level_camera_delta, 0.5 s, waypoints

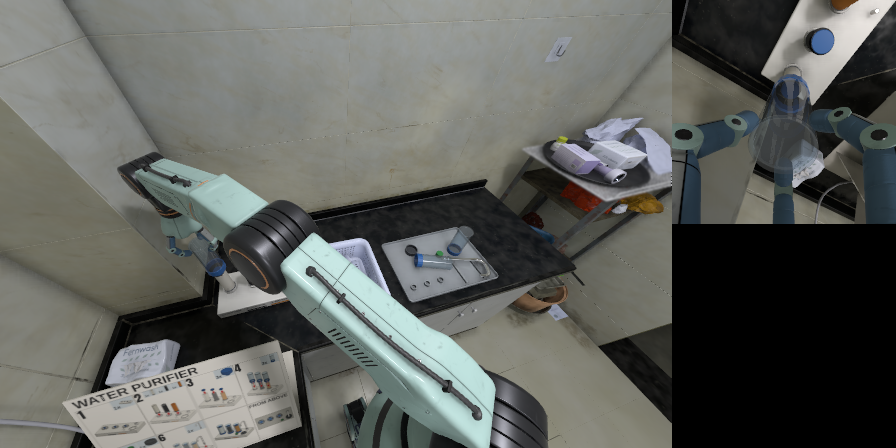R -395 520 391, -7 100 4, 29 6 -95, 50, tips 0 -33 146, 29 16 146, -28 16 146. Base. Head -16 48. Camera 827, 0 74 67, 100 0 0

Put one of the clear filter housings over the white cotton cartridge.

R499567502500500500486t500514495i482489492m517491493 B500500500
